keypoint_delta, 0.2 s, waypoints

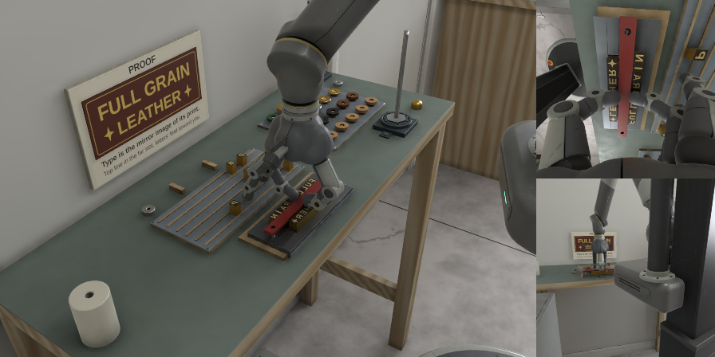R 40 593 785, 0 100 0, -82 0 58, 12, tips 0 -20 158, 30 95 176, 0 15 160, -30 104 173. Base. Camera 631, -2 57 82, 100 3 0

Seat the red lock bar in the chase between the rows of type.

R500501500490500506509500493t500505498i500500500m500492496r500503498 B500500500
